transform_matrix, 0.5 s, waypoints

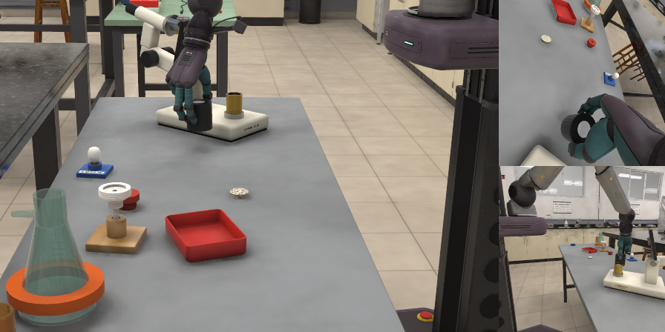R 539 -143 85, -20 -19 -96, 67 69 -28, 51, tips 16 13 124, 24 80 125, 6 79 125, -10 42 56, -22 41 51. Camera 786 1499 529, -20 -92 -33, -98 21 1
matrix: -0.718 0.667 -0.199 0.539 0.696 0.692 -0.192 -0.143 0.010 -0.276 -0.961 0.085; gripper: 0.051; thumb: 0.016 0.013 0.124; index: 0.024 0.080 0.125; middle: 0.006 0.079 0.125; ring: -0.010 0.042 0.056; little: -0.022 0.041 0.051

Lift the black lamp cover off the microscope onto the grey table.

matrix: -0.690 0.696 -0.201 0.539 0.724 0.664 -0.185 -0.144 0.005 -0.273 -0.962 0.042; gripper: 0.036; thumb: 0.018 0.041 0.119; index: 0.022 0.063 0.123; middle: 0.006 0.064 0.121; little: -0.021 0.040 0.053
